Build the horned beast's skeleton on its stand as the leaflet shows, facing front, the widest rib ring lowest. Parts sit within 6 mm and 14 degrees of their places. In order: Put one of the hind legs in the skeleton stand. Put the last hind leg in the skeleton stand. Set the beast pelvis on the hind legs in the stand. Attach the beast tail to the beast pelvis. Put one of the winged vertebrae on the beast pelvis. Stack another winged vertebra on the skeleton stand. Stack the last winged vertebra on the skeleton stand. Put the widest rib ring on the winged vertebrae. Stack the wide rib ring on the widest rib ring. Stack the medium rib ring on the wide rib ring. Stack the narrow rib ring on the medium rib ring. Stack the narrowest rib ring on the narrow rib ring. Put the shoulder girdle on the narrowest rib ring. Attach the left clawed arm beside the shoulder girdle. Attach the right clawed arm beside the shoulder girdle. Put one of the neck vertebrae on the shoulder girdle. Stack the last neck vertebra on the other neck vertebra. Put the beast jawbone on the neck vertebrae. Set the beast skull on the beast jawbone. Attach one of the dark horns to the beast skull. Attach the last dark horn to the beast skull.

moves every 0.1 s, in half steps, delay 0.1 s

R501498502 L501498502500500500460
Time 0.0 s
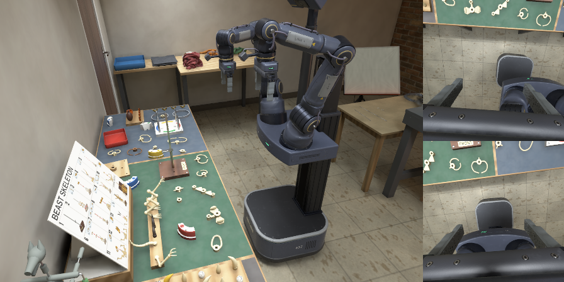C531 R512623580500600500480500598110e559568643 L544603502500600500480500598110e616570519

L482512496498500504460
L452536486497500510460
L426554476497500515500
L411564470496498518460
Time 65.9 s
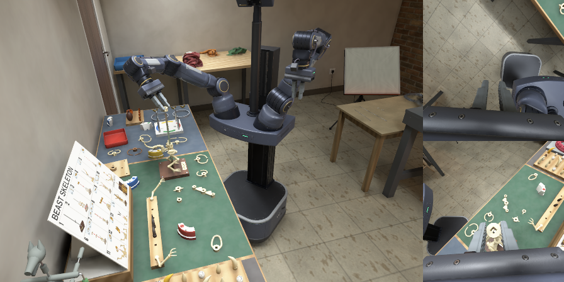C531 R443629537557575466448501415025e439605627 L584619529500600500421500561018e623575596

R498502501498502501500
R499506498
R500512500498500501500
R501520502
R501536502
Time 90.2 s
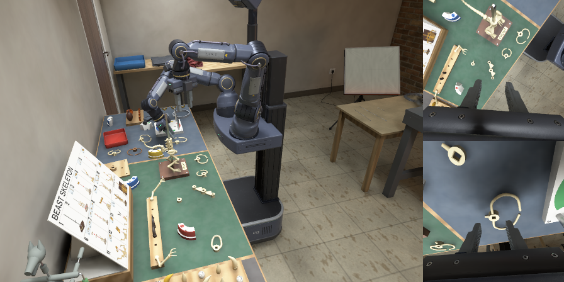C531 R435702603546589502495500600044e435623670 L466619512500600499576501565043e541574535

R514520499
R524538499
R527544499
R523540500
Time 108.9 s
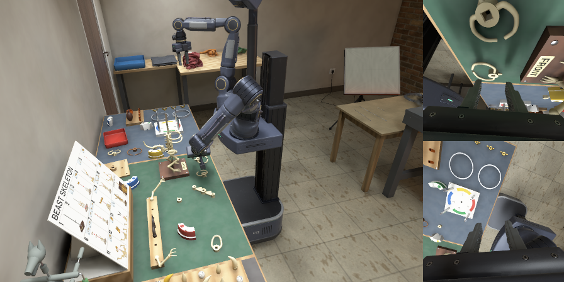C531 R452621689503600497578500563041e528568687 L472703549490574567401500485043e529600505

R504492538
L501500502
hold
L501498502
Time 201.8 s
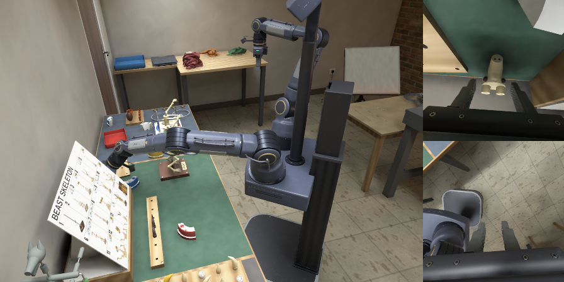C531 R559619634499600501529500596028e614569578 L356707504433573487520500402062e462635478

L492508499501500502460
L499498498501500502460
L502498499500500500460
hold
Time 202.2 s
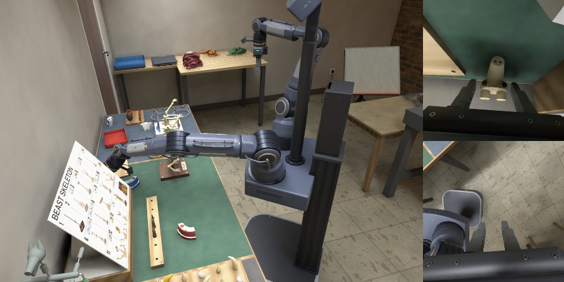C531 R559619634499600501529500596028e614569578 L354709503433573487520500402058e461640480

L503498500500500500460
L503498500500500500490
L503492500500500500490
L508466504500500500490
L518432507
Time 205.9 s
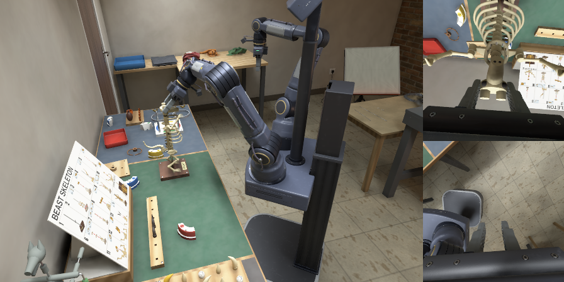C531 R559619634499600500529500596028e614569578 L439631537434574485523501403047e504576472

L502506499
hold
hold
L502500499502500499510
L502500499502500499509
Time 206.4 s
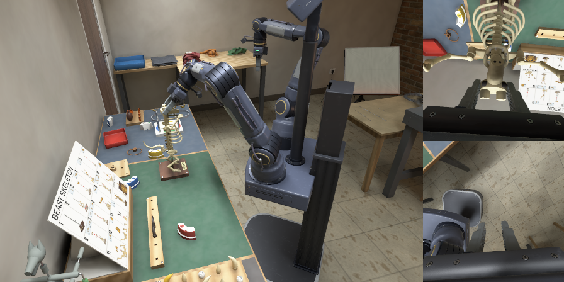C531 R559619634499600500529500596028e614569578 L439632537434574486522501403047e504577472

L502500499500500500500
hold
hold
hold
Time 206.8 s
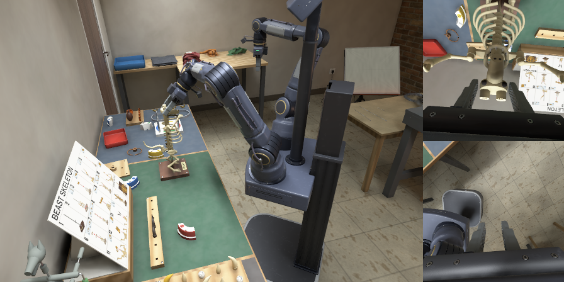C531 R559619634499600500529500596028e614569578 L439632537434574486523501403056e504577472

L507494500
L514484502
L531466494502496499500
L549450478502490493500
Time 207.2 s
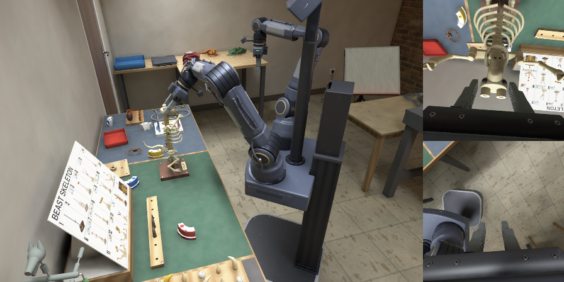C531 R559619634499600500529500596028e614569578 L441630537434574486523501403056e505576472

L551452446503480488473
L540470407507466480500
L523498385511456474500
L511526376514452472500
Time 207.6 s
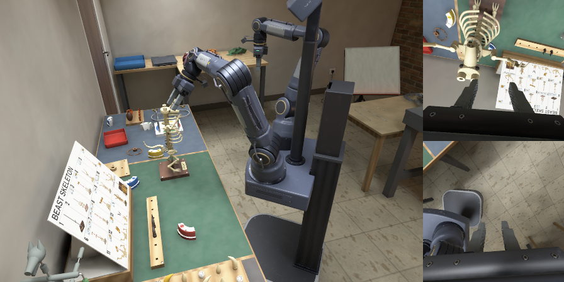C531 R559619634499600500529500596028e614569578 L451622523447582478541502409056e513573466

L501548383515454473500
L495560388517454477500
L491568396519456478500
L490574402518456481500
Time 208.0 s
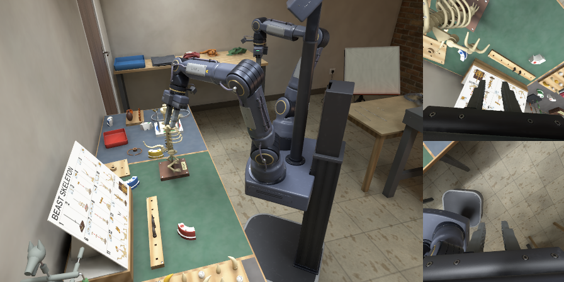C531 R559619634499600500529500596028e614569578 L450633498473593474570501429029e522572459

L486576405521458484500
L484578409522460486500
L482578413523460487500
L480580412524458489500
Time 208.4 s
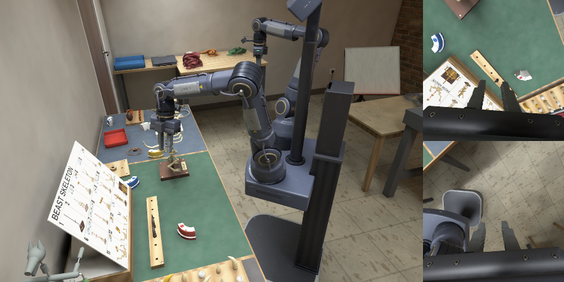C531 R559619634499600500529500596028e614569578 L447651477492598484589500455029e522573457

L480578415524460492500e465522477
L480578417522460493500
L477580414524460495500
L477578417526460498500
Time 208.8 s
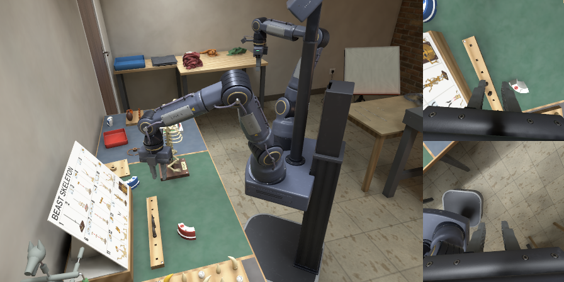C531 R559619634499600500529500596028e614569578 L442669459501600502599499485029e514577452

L478578419526460501500
L478582419524460502500
L480576435520468503500
L485564461514480502500
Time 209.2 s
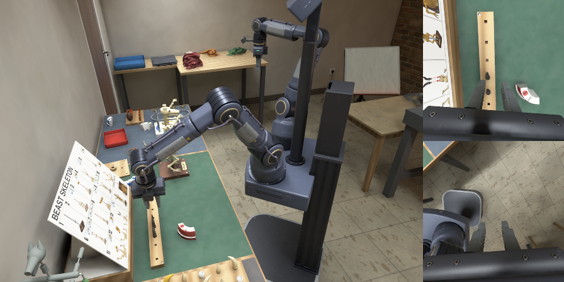C531 R559619634499600500529500596028e614569578 L436687441498598521599499515029e504587443

L492542483507488502500
L496518495
hold
hold
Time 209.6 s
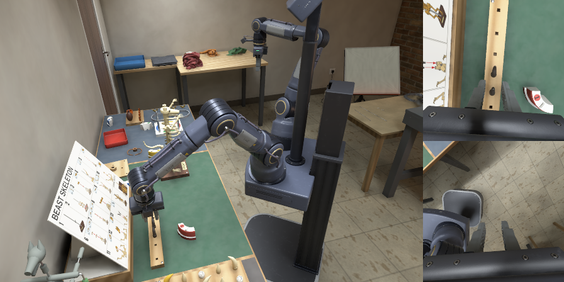C531 R559619634499600501529500596028e614569578 L434695437495597526597499523029e500594438

hold
hold
hold
L504496502
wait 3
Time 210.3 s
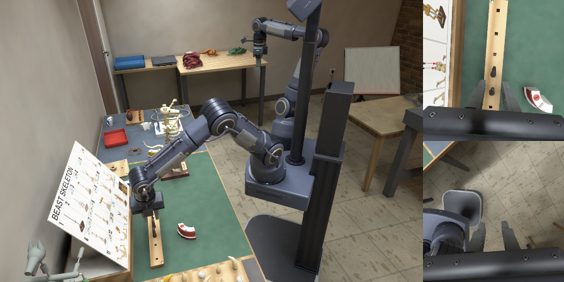C531 R559619634499600501529500596028e614569578 L434694437495597525597499523029e500593438

L499516506
L500534510501500502500
L500544513
L499544511
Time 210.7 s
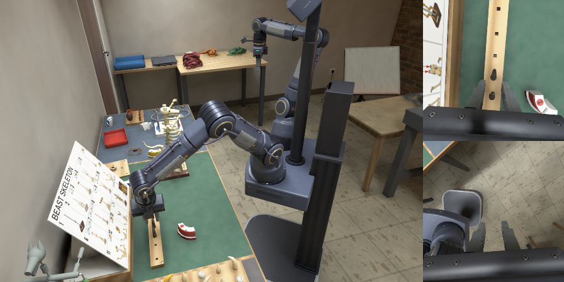C531 R559619634499600501529500596028e614569578 L434699438495596526597499523029e499595438

L499540511
L500532510
L502520506
L501510502500500500472
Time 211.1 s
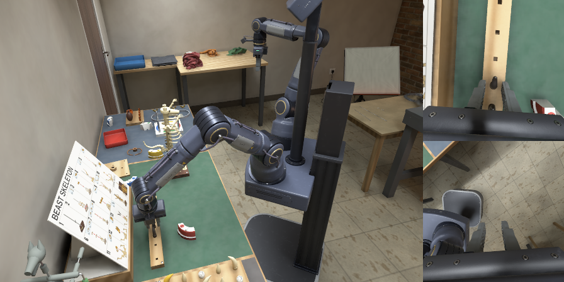C531 R559619634499600501529500596028e614569578 L433708441495596526597499522029e495599436

hold
hold
hold
hold
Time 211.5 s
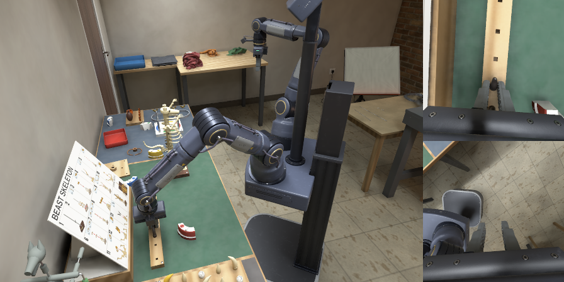C531 R559619634499600501529500596028e614569578 L434709441495596526597499522014e494600436

hold
L503494500
L503480500
L501462504
L503438520
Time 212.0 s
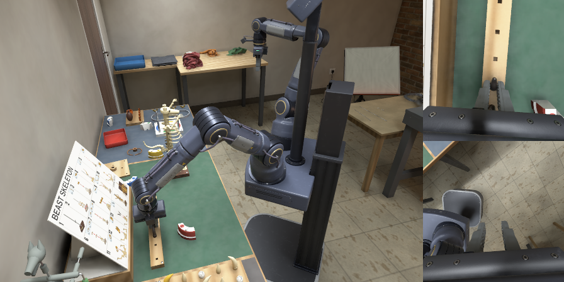C531 R559619634499600501529500596028e614569578 L434707441495596526597499522013e495599437

L505418539
L506412561
L506410576
L506412584
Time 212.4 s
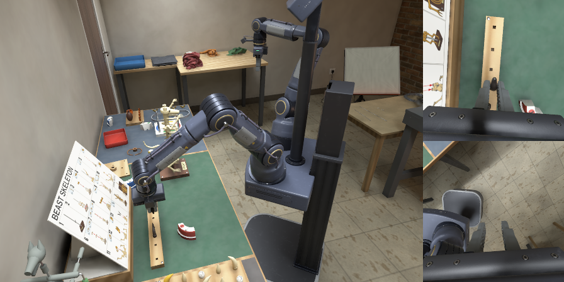C531 R559619634499600501529500596028e614569578 L434691449495597526597499523013e501590442

L507412585
L507412585
L507412585
L507412585
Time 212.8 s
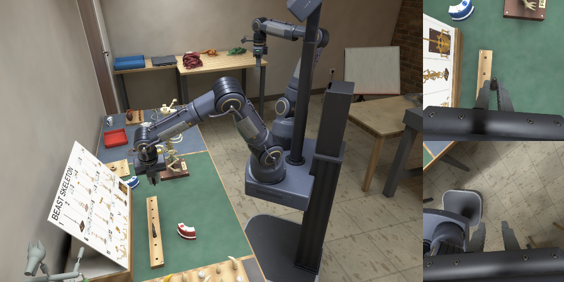C531 R559619634499600501529500596028e614569578 L435672467495597526597499523013e509581450

L507412585
L506412586
L504416585
L507416588
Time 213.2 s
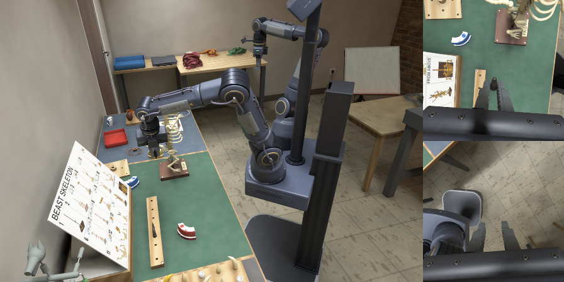C531 R559619634499600501529500596028e614569578 L436653486495597525597499522013e513577455

L508416590
L508420590
L507422595
L507428595
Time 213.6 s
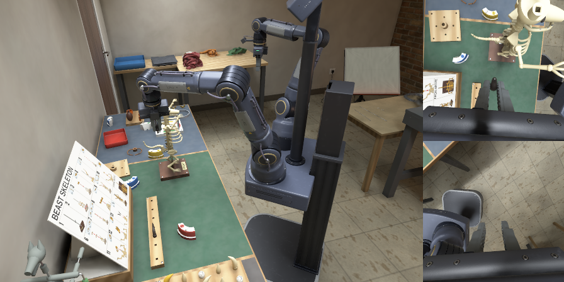C531 R559619634499600501529500596028e614569578 L437634506495597526597499522013e512576459

L507430598
L509440601
L509454601
L508484580
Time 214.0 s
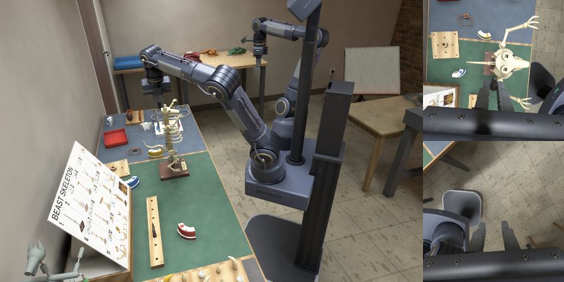C531 R559619634499600501529500596028e614569578 L439619528495597526597499522013e504578468

L507508555
L505512526501500502500
hold
hold
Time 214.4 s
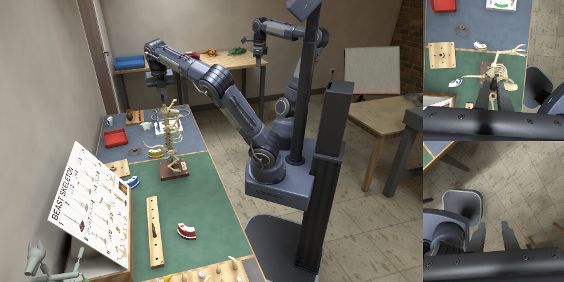C531 R559619634499600500529500596028e614569578 L440619541495597525597499522013e500579474

hold
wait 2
L502500496
hold
hold
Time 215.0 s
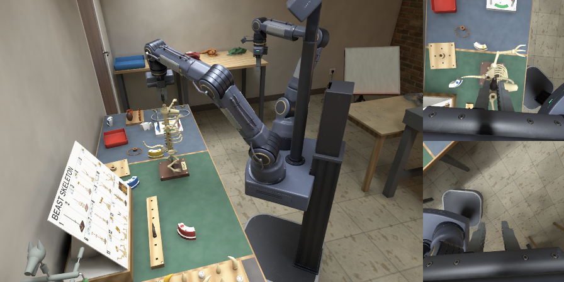C531 R559619634499600500529500596028e614569578 L440619541495596526597499522013e500579474

hold
L505498496503502510500
L506500495506504518500
L508500497
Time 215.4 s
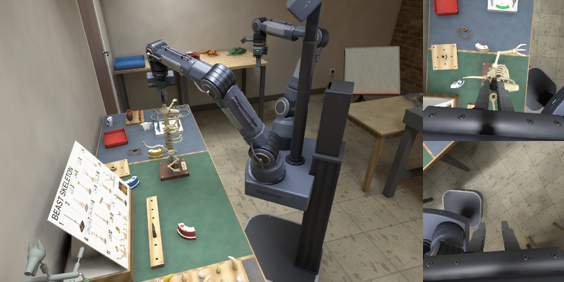C531 R559619634499600500529500596028e614569578 L440619540490596527598504521013e501578473

L504506499501500504500
L500512500
L502516499e494504492
L503518500496500498500e488506501
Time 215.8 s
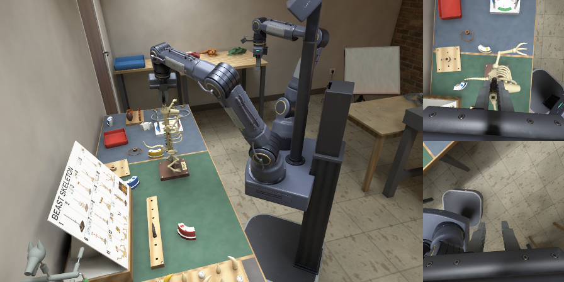C531 R559619634499600500529500596028e614569578 L441621540487595528597507521013e504577470

L501516502492500499500
L500510503492500499500
L501504502
L503500498500500500500
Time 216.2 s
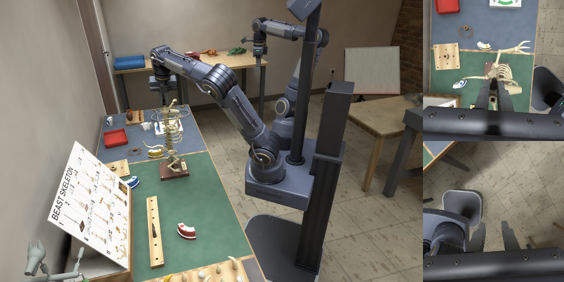C531 R559619634499600500529500596028e614569578 L440624541488596524598507521013e502578472

hold
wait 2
L502498499500500500510
L502498499500500500509
hold
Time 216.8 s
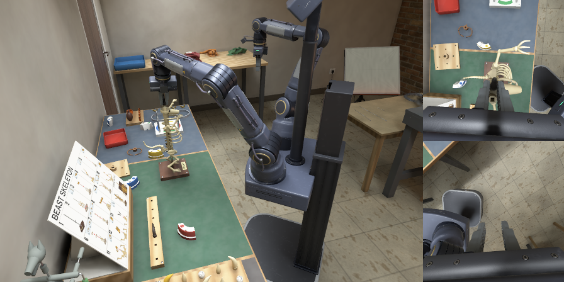C531 R559619634499600500529500596028e614569578 L441625541488596524598507521013e502578471

hold
hold
hold
L502492496
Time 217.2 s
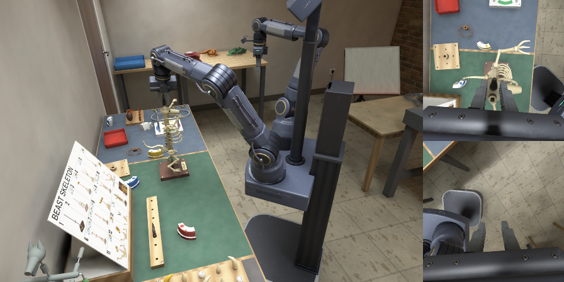C531 R559619634499600500529500596028e614569578 L441624541488596524598507521022e502578471

L504480495
L512472476493500498500
L523474447483502491500
L524494419475502487507
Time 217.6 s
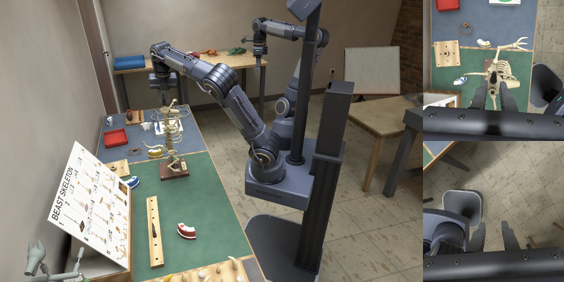C531 R559619634499600500529500596028e614569578 L442620537490597520598506520022e503577471

L519530400472500486500
L510554392474498489500
L501564393481498492500
L496566400485500494500
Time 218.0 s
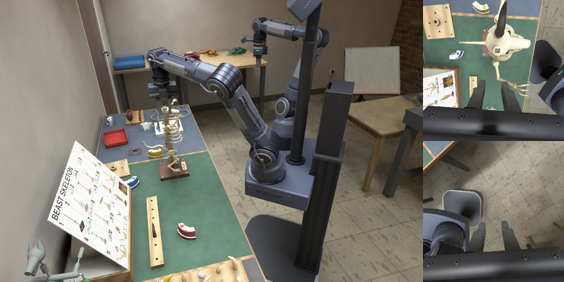C531 R559619634499600500529500596028e614569578 L445628516498600501598501520029e507576467

L493568399486500495500
L493566402489498496500
L492568403490498497500
L489568400492500499500
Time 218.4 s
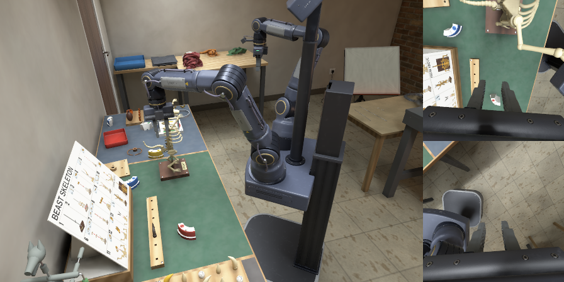C531 R559619634499600500529500596028e614569578 L443643494503600492598499521029e510576462

L489568403492500499500
L488568406492498499500
L487568404492498499500
L488566406492498499500
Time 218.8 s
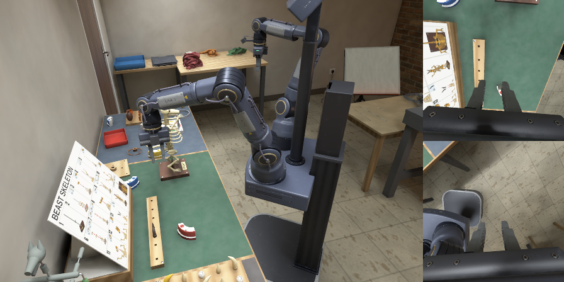C531 R559619634499600500529500596028e614569578 L440659473504599486598499521029e509577458

L490568404492500499500
L488568406492500499500
L489568403492498499500e469528476
L490570407492498499500
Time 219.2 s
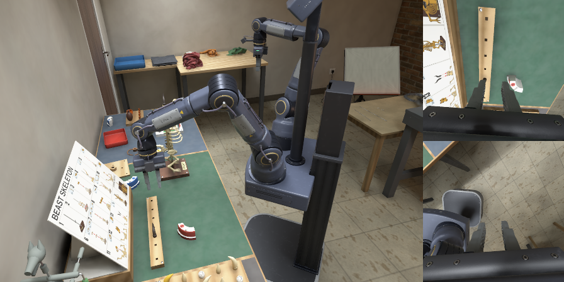C531 R559619634499600500529500596028e614569578 L437674451506598480598499522029e504581455

L493574415492500499500
L496572432493500500500
L498560458
L501540479
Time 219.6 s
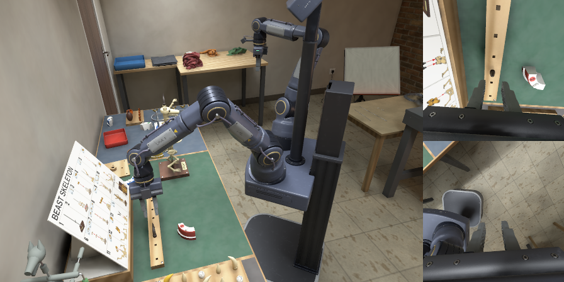C531 R559619634499600501529500596028e614569578 L435691435507597475597499523029e497589450

L502516493
hold
hold
hold
hold
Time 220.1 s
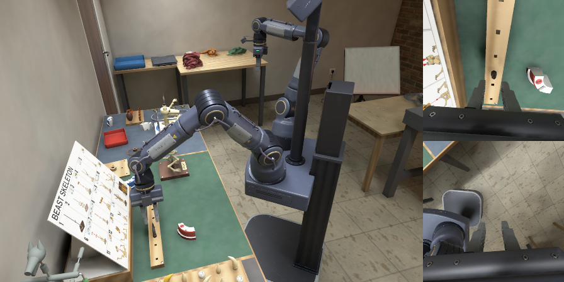C531 R559619634499600501529500596028e614569578 L435695433506597475597500523029e494591449

hold
L502498503
hold
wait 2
L504514495
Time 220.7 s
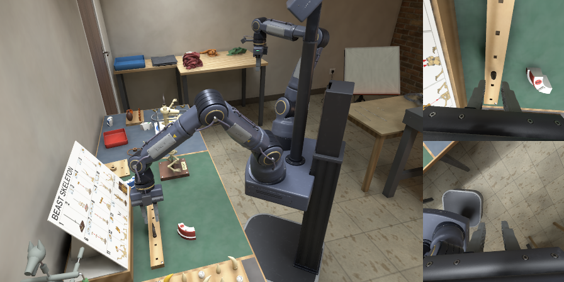C531 R559619634499600501529500596028e614569578 L435695433506597475597500523029e494591449

L504532489
L506542485
L505542486
L504540489
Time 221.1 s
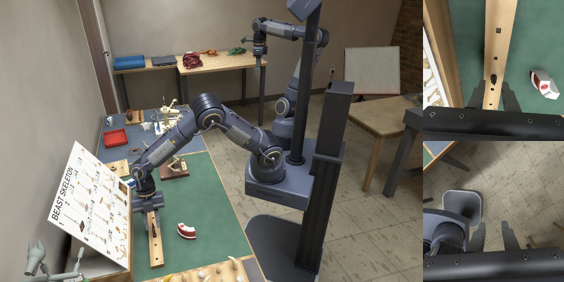C531 R559619634499600501529500596028e614569578 L436702431506597475597499523029e492593448

L506534491
L504520495
L503508498501500502472
hold
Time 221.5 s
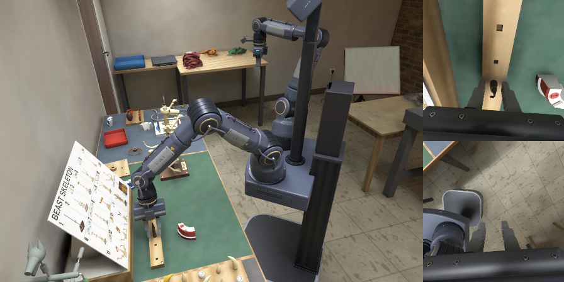C531 R559619634499600501529500596028e614569578 L436708429506597475597500523029e489597447

hold
L501498502
hold
hold
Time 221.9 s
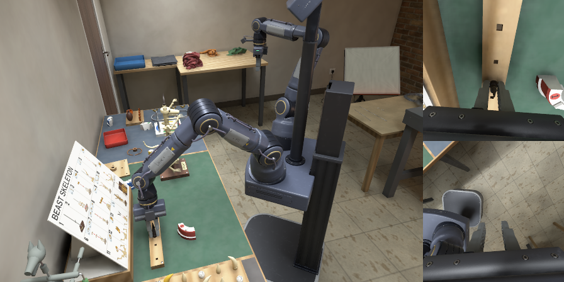C531 R559619634499600501529500596028e614569578 L436709429506597476597500523013e489597447

L502496499
L502480499
L502462503500496500500
L504442522500482500500
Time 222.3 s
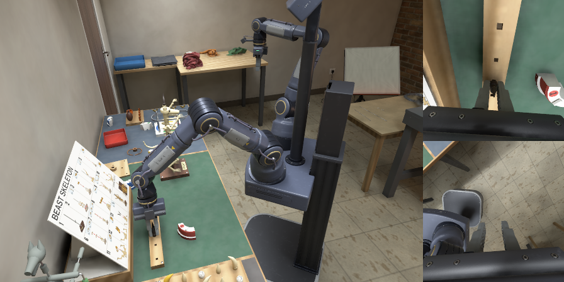C531 R559619634499600501529500596028e614569578 L436706429506597476597500523013e490596447

L506428541500466500500
L510426556499452498500
L510436563500444497500
L508442567502442499500
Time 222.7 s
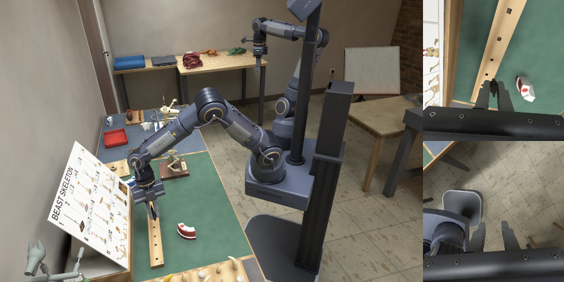C531 R559619634499600501529500596028e614569578 L437692439513597478587500549013e494590451

L509442568502442499500
L511446567500444497500
L511444570500440497500
L508444570502440499500
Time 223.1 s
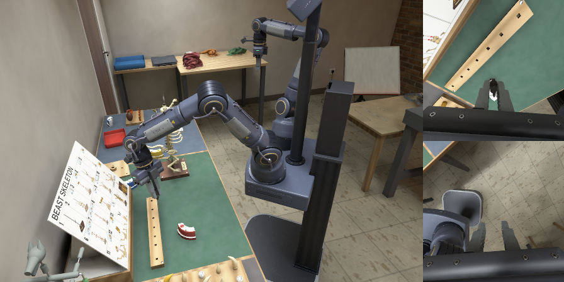C531 R559619634499600501529500596028e614569578 L439679454522597486557499582013e495586457

L507446568500442500500
L508446567500444500500
L507446568502442499500
L507446568503442500500
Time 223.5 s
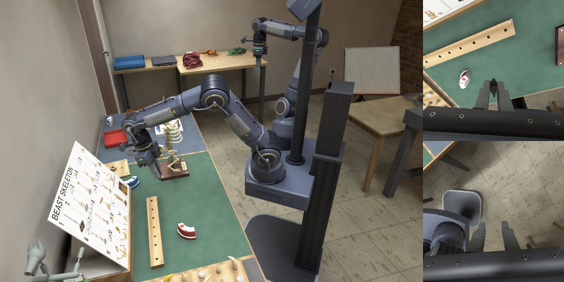C531 R559619634499600501529500596028e614569578 L440667469526597497516498599013e498583461

L507444568503442500500
L507444568502442499500
L505446569502442499500
L505446569500442500500
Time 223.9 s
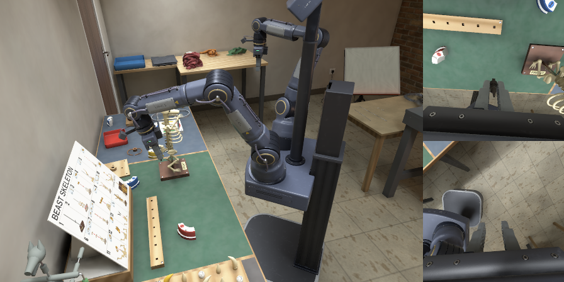C531 R559619634499600501529500596028e614569578 L441655484525596510473497596013e501580464

L504444568501440502500
L504444565501442502500
L503446566503442500500
L502444569503440500500
